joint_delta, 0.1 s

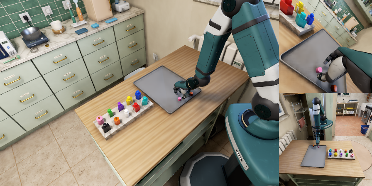R joints 57 34 141 -33 -5, 289 -353 804, -3 -2 -100, 60 -80 0, 22, tips 15 21 124, 16 73 125, 6 43 74. Torso joints 620. Base. Camera 438 335 1550, 9 -69 -72, -100 -4 -9

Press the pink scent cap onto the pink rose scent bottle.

R501520493487499493t500505500i500495500m500500500 B500500500
